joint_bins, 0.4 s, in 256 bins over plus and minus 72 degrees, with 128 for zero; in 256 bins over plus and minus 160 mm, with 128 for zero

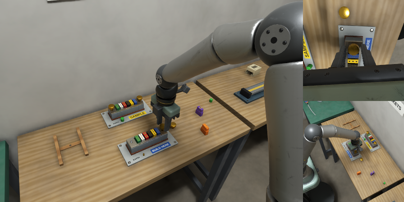R joints 11 25 12 110 -7 46 -93, 515 -12 77, 0 0 -100, -99 -13 0, 35. Torso joints 494. Camera 83 303 632, 66 -40 -64, -49 -87 3

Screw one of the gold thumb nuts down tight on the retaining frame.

144 130 148 128 116 129 51 80 128
